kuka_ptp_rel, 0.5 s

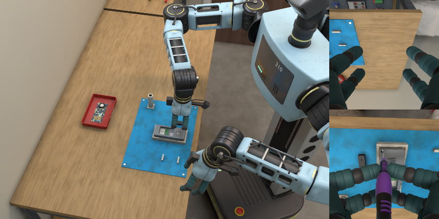R joints 84 27 -87 107 -96 91 -162, 411 -36 77, 2 1 -100, 45 89 1, 3, tips 18 -10 107, 19 9 108, -19 5 109, -19 -5 109. L joints 124 67 -116 118 97 -70 -70, 479 233 177, 31 -17 -94, 49 87 0, 58, tips 19 37 131, 19 -36 131, -19 -37 131, -19 36 131. Torso joints 653. Base. Camera 707 680 1135, -19 -59 -79, -95 31 0

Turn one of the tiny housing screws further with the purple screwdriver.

R: PTP_REL {A1 0.08, A2 -0.48, A3 0.04, A4 -0.07, A5 0.07, A6 0.11, A7 0.40}
R: GRIP(0.0)
L: PTP_REL {A1 0.01, A2 0.07, A3 0.00, A4 0.04, A5 -0.01, A6 -0.01, A7 -0.02}
L: GRIP(58.0)
